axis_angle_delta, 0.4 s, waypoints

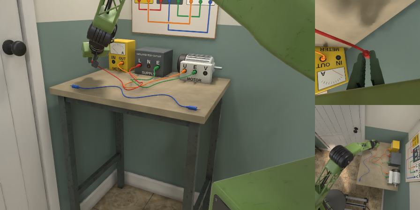R 1161 240 81, 79 5 -61, -7 100 0, 12. Base. Camera -90 436 336, 86 -37 -35, -39 -92 3

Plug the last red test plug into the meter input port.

position: 4.7 -5.5 0.7; rotation: 0.00 0.04 -1.00 27.1; gripper: 0.0
base: 0.0 0.0 0.0
